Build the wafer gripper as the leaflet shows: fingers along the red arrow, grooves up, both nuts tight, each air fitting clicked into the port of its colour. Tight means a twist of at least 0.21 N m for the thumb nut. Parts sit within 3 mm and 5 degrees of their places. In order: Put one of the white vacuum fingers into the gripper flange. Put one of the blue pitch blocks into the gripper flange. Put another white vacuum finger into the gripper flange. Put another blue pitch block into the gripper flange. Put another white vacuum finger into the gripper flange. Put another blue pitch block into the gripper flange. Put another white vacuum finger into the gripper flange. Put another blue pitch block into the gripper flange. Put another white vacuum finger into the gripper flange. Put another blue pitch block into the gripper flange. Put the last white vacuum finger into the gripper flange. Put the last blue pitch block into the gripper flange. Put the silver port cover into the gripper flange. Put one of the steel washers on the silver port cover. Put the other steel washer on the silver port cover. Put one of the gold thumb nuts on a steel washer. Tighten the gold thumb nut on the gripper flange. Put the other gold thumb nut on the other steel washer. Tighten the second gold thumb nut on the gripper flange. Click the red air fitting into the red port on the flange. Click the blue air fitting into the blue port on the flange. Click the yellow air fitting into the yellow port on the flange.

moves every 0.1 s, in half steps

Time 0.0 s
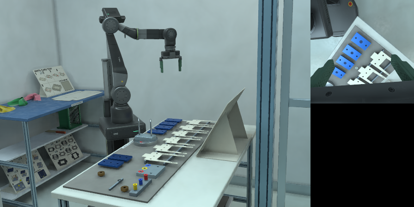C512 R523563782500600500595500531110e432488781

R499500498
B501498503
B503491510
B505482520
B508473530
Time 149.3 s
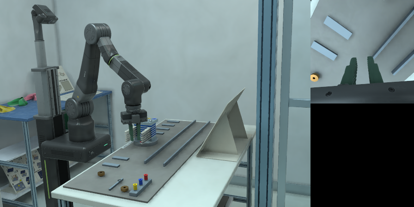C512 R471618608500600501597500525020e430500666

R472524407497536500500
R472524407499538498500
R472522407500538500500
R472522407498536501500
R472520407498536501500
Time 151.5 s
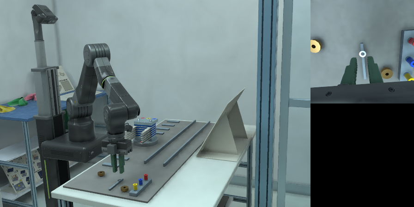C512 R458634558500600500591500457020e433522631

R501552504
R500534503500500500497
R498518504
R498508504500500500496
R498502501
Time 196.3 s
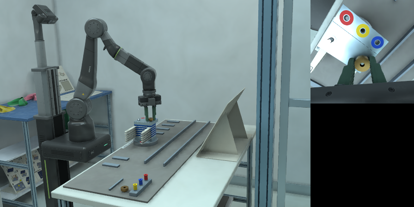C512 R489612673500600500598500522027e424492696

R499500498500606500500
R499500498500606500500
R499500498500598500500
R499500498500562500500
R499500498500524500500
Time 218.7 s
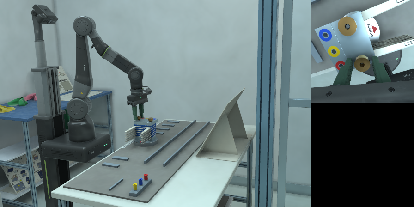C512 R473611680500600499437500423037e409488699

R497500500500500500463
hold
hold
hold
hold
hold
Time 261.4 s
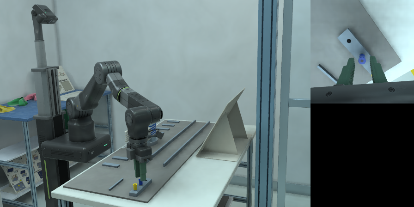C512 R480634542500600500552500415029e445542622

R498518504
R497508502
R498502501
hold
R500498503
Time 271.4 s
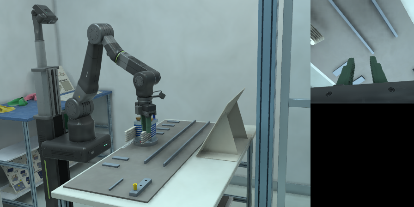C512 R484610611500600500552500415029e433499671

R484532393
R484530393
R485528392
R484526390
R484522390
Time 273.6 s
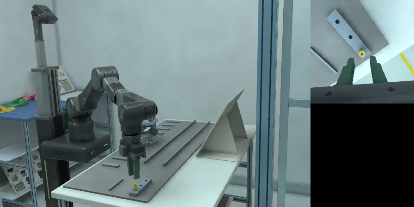C512 R474626532500600500552500415029e442547617

hold
hold
hold
R500524503
R501550504
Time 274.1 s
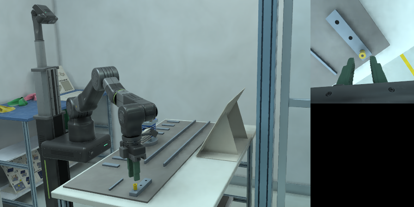C512 R474630532500600500552500415029e442547617

R502552503
R501534502500500500471
R500520503
R498508504
hold
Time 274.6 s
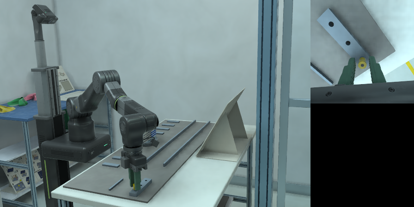C512 R475637532500600500552500415016e444550615

hold
R498498501
hold
hold
hold
R498478504
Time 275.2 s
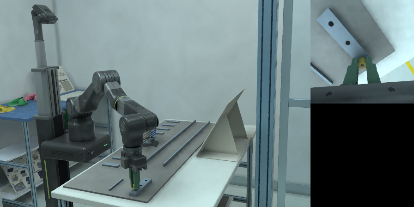C512 R475637532500600500552500415014e444551615

R499456506
R501444517500496500500
R502448534500492500500
R503450562500484500500
R505454583500476500500
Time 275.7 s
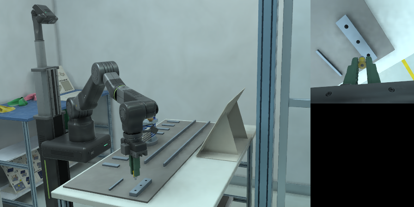C512 R475625539500600500558500418014e442539622

R507458602500470500500
R508464609500470500500
R507468612500470500500
R509472611501468502500
R509472611501468502500
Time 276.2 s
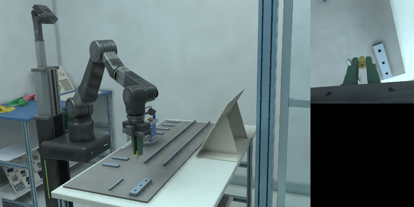C512 R477616567500600499578500438014e439517641

R507474612502468499500
R507472612502468499500
R507474612500468500500
R509474613501468502500
R509474613501468502500
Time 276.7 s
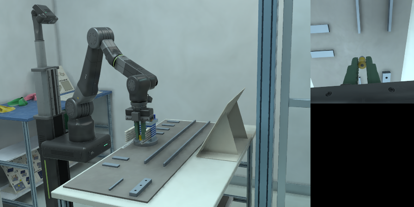C512 R479610596500600499593500463014e434503661

R509474611500468500500
R509474611502468499500
R507474612503468500500
R507474612501468502500
R507474612500468500500
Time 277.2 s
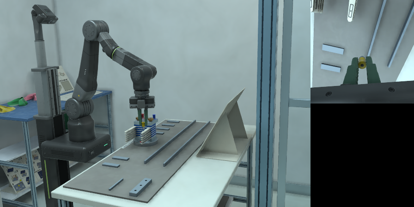C512 R482603626500600499600500492014e425494679

R507474612502468499500
R509474611503468500500
R509478611501468502500
R507484612500468500500
R507488612502468499500
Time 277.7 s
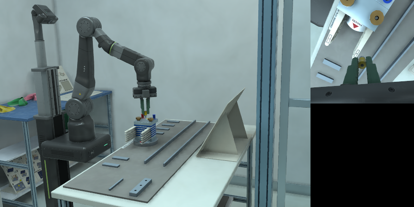C512 R484598655500600499598501522014e415490693

R509498611502468499500
R511510607503468500500
R508524593503472500500
R507534579503478500500
R505538560500484500500
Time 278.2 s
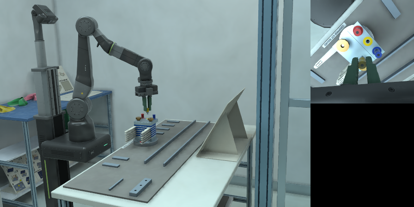C512 R486601681500600500588500547014e412489699

R504538543500488500500
R502524522
R501508507502498499500
hold
R499498498
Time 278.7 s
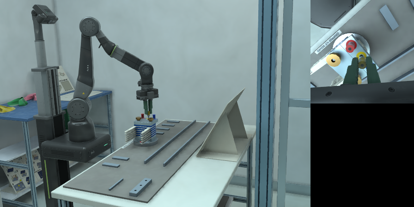C512 R486607687500600500585500552014e415490700

hold
hold
R499500498
R499500496
hold
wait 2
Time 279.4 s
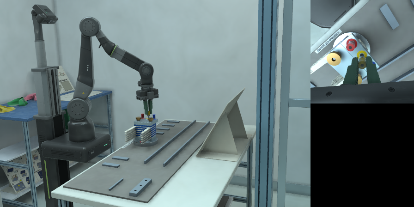C512 R486607687500600500585500552014e416490700

R497502502
R497504502
R497504502
R498504501
R497508500
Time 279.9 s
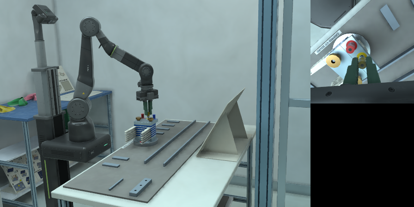C512 R486608687500600500585500552014e416490700

R499512498
R499510498
hold
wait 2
R500502500
R500506500
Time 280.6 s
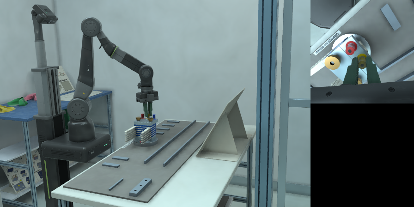C512 R486610687500600500585500552014e418490700

R498510501
R497512500
R497518500
R497522500
R497524500
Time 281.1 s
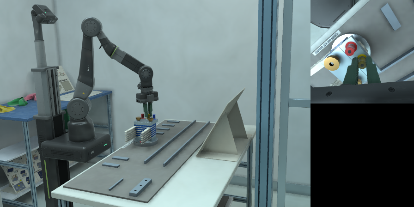C512 R486611687501600500585499552014e418490700

R500524500
R500526500
R500526500
hold
hold
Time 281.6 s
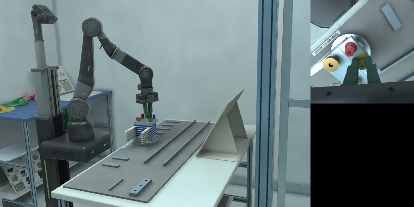C512 R486611687501600500585500552014e419490700

R498514501
R498506501
R498500501
R498496501
hold
hold
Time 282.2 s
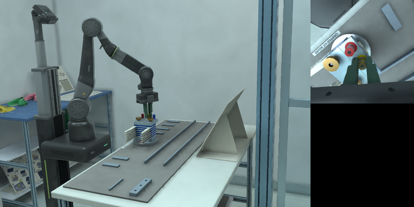C512 R486611687500600500585500552014e418490700

R500498500500500500512
R500500500
hold
hold
R497500500
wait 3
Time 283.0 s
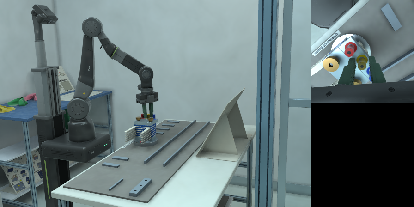C512 R486611687500600500585500552026e419490700

R497462500
R491426502500500500540
R465410505500500500540
R439418507501500502540
R421434510500500500540
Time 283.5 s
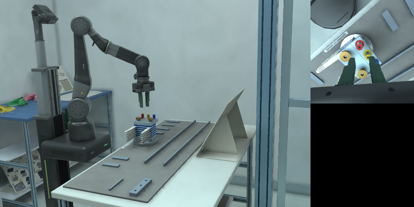C512 R480595688500600500585500552026e401488700

R415452512500500500540
R419468511500500500540
R431478509500500503540
R458488505500500503540
R487496503501500502538
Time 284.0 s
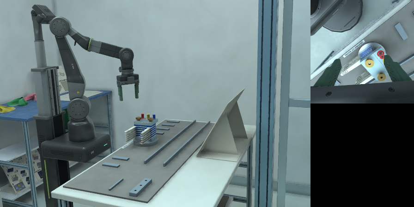C512 R461586690501600499585500552093e378488698

hold
hold
hold
hold
hold
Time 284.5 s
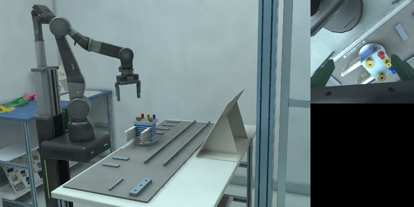C512 R461586690500600500585500552109e378488698

hold
hold
hold
hold
hold
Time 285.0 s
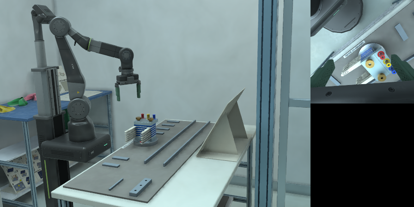C512 R461586690500600500585500552109e378488698

done
